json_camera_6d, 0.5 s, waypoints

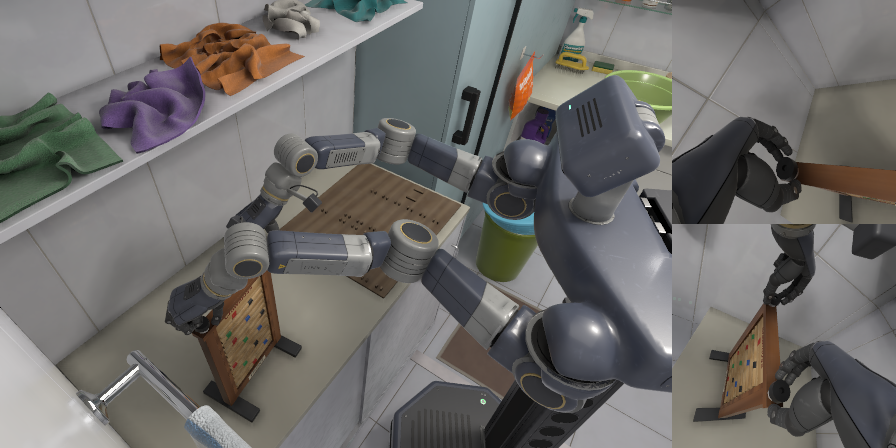R -163 67 946, 0 71 70, -82 41 -41, 32, tips 15 23 124, 24 70 126, 6 71 125, -10 41 57, -22 41 51. L -255 184 827, 0 71 71, 100 -6 7, 33, tips 16 -23 124, 24 -71 125, 6 -71 125, -10 -42 57, -22 -41 51. Base. Camera 1852, 0 -71 -70
{"right": {"position": [-0.163, 0.067, 0.946], "rotation": [0.578, 0.573, -0.582, -0.816, 0.407, -0.410], "gripper": 0.032, "thumb": [0.015, 0.023, 0.124], "index": [0.024, 0.070, 0.126], "middle": [0.006, 0.071, 0.125], "ring": [-0.010, 0.041, 0.057], "little": [-0.022, 0.041, 0.051]}, "left": {"position": [-0.255, 0.184, 0.827], "rotation": [-0.095, -0.704, 0.704, 0.996, -0.064, 0.070], "gripper": 0.033, "thumb": [0.016, -0.023, 0.124], "index": [0.024, -0.071, 0.125], "middle": [0.006, -0.071, 0.125], "ring": [-0.010, -0.042, 0.057], "little": [-0.022, -0.041, 0.051]}, "base": [0.000, 0.000, 0.000]}

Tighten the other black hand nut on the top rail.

{"right": {"position": [-0.164, 0.068, 0.946], "rotation": [0.945, 0.231, -0.230, -0.326, 0.666, -0.671], "gripper": 0.033, "thumb": [0.015, 0.023, 0.124], "index": [0.024, 0.072, 0.126], "middle": [0.006, 0.071, 0.125], "ring": [-0.010, 0.040, 0.064], "little": [-0.022, 0.039, 0.058]}, "left": {"position": [-0.256, 0.185, 0.826], "rotation": [-0.655, -0.531, 0.537, 0.756, -0.457, 0.469], "gripper": 0.033, "thumb": [0.015, -0.022, 0.124], "index": [0.024, -0.071, 0.125], "middle": [0.006, -0.070, 0.125], "ring": [-0.010, -0.040, 0.065], "little": [-0.021, -0.039, 0.059]}, "base": [0.000, 0.000, 0.000]}
